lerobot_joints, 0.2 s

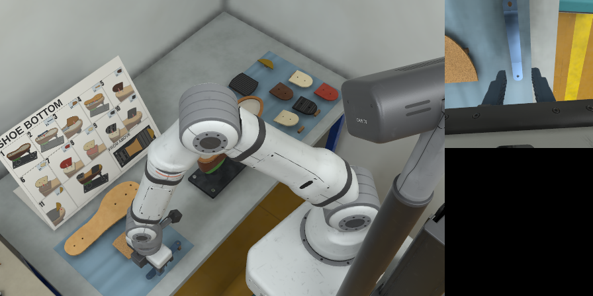R joints -51 41 121 1 18 133, 334 342 53, -1 0 -100, -99 -14 1, 36. Torso joints 531. Base. Camera -173 576 1272, 44 -40 -80, -67 -74 1
{"j1.pos": -51.2, "j2.pos": 40.9, "j3.pos": 121.3, "j4.pos": 0.9, "j5.pos": 18.1, "j6.pos": 132.6, "grip.pos": 33, "t1.pos": 531.4, "forward.pos": 0.0, "left.pos": 0.0, "turn_left.pos": 0.0}

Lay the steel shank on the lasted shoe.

{"j1.pos": -51.3, "j2.pos": 43.2, "j3.pos": 120.1, "j4.pos": 0.9, "j5.pos": 17.0, "j6.pos": 132.6, "grip.pos": 27, "t1.pos": 531.4, "forward.pos": 0.0, "left.pos": 0.0, "turn_left.pos": 0.0}
